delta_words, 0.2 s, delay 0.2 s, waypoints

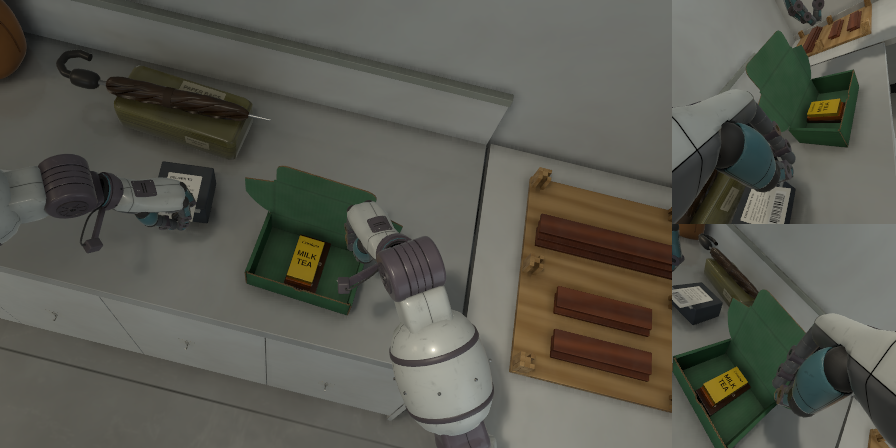R 141 1066 456, -3 100 7, -21 -7 98, 0, tips 20 50 152, 30 64 155, 6 63 154. L -210 1136 525, 13 99 5, -91 14 -40, 0, tips 21 -50 153, 30 -65 155, 6 -63 153. Base. Camera 1342, 8 90 42, 100 -9 0

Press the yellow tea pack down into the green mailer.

R left 49 up 49 away 56 tipnear 2 cw 17 tipright 1 open 1t500501500i500498500m500500500 L down 1 near 1 cw 1t501497499i499503500m500500500 B500500500
